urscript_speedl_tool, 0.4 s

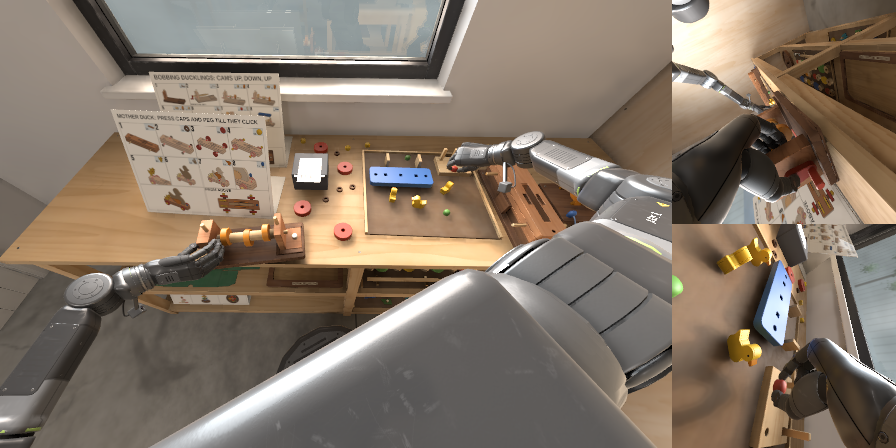R 423 545 595, 11 87 48, -95 -6 31, 6, tips 15 31 124, 16 62 125, 6 44 69, -10 40 61, -21 39 55. L -337 540 280, 20 31 93, -97 -9 24, 39, tips 15 -19 125, 20 -73 125, 4 -73 125, -13 -74 122, -28 -76 109. Base. Head -27 55. Camera 603, 1 83 55, 100 -1 0

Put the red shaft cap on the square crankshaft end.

speedl(in_tool([0.014, 0.174, -0.104, -0.08, 0.50, 0.47]), a=5) # right
rq_move(255) # right
set_thumb([0.000, 0.000, 0.000]) # right
set_index([0.000, 0.000, 0.000]) # right
set_middle([0.000, 0.003, -0.010]) # right
set_ring([-0.002, 0.004, -0.005]) # right
set_little([-0.002, 0.003, -0.005]) # right
speedl(in_tool([0.000, 0.000, 0.000, 0.00, 0.00, 0.00]), a=5) # left
rq_move(192) # left
set_thumb([0.002, 0.002, 0.002]) # left
set_index([0.000, 0.000, 0.000]) # left
set_middle([0.000, 0.000, 0.000]) # left
set_ring([0.000, 0.000, 0.000]) # left
set_little([0.000, 0.000, 0.000]) # left
set_base([0.000, 0.000, 0.000])
set_head([0.00, 0.00])
